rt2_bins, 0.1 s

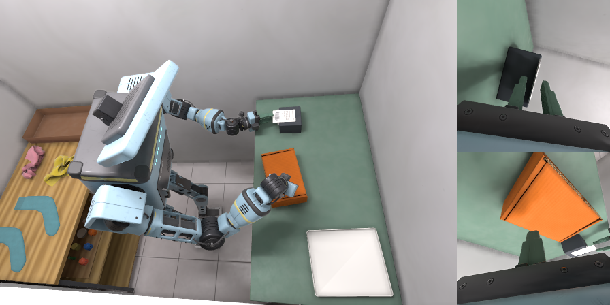R 593 -69 164, 26 40 -88, -85 53 -2, 0. L 541 346 75, 95 29 -14, 14 4 99, 26. Base. Camera 558 -509 1229, -17 49 -85, 98 2 -19

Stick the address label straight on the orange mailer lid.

0 128 128 128 128 128 128 254 128 128 129 128 128 128 194 128 128 128
